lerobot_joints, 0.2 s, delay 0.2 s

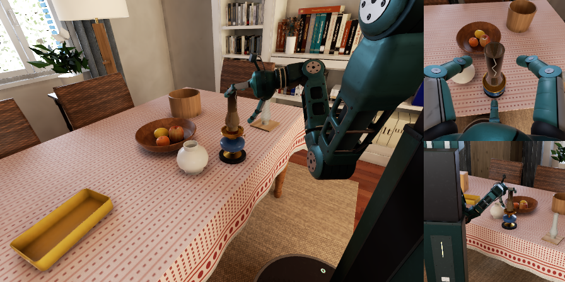R joints 83 7 129 79 -92 90, 325 -348 1040, 69 -47 -55, -71 -56 -42, 116, tips 0 -54 152, 47 27 153, -80 46 150. Torso joints 665. Base. Camera 300 371 1296, 16 -84 -52, -99 -15 -6
{"j1.pos": 82.9, "j2.pos": 7.2, "j3.pos": 129.4, "j4.pos": 79.0, "j5.pos": -91.7, "j6.pos": 89.7, "grip.pos": 79, "thumb_x.pos": 0.0, "thumb_y.pos": -53.7, "thumb_z.pos": 152.3, "index_x.pos": 46.6, "index_y.pos": 26.9, "index_z.pos": 152.8, "middle_x.pos": -79.6, "middle_y.pos": 46.0, "middle_z.pos": 149.6, "t1.pos": 665.3, "forward.pos": 0.0, "left.pos": 0.0, "turn_left.pos": 0.0}

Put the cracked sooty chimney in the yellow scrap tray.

{"j1.pos": 80.1, "j2.pos": 8.0, "j3.pos": 125.7, "j4.pos": 76.9, "j5.pos": -89.0, "j6.pos": 87.2, "grip.pos": 79, "thumb_x.pos": 0.0, "thumb_y.pos": -53.3, "thumb_z.pos": 152.2, "index_x.pos": 46.6, "index_y.pos": 26.8, "index_z.pos": 152.9, "middle_x.pos": -79.2, "middle_y.pos": 45.5, "middle_z.pos": 149.6, "t1.pos": 665.3, "forward.pos": -0.1, "left.pos": 0.0, "turn_left.pos": 0.0}
